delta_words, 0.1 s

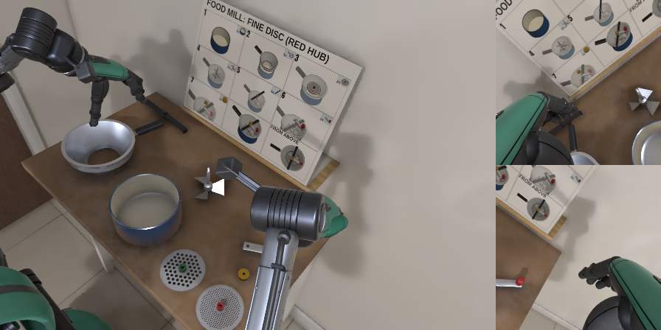R 128 495 300, 0 100 0, 66 0 75, 96, tips 15 -12 123, 21 106 124, 4 106 125, -13 107 122, -28 104 102. L -228 499 594, 0 100 0, -66 0 -75, 96, tips 15 12 123, 21 -106 124, 4 -106 125, -13 -107 122, -28 -104 102. Base. Camera 804, 7 74 67, 100 -10 0

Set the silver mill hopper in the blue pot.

R left 1 L left 2 down 9 away 4 tipnear 2 cw 4 tipleft 1 B500500500
